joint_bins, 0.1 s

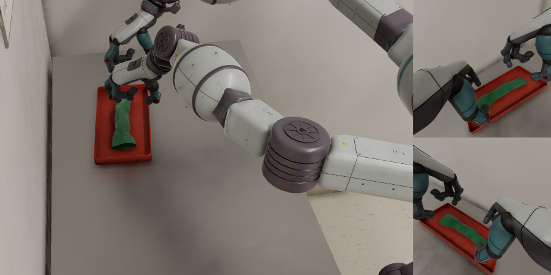R joints -22 114 56 79 116 -49 0, 845 -521 132, 2 22 -97, 99 14 5, 38, tips 22 18 143, 22 98 145, 9 54 93. L joints 134 -7 -90 63 68 -64 70, 849 -378 132, 0 -22 -97, -98 19 -5, 37, tips 22 -18 142, 22 -98 144, 9 -54 93. Torso joints 309. Base. Camera 873 1093 1135, -11 -78 -61, -99 15 -1

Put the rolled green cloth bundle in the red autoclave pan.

132 126 128 128 128 123 128 81 129 128 128 128 128 128 128 128 128 131 130 129 132 130 125 129 82 129 129 128 128 128 128 128 128 128 126 128 128 128
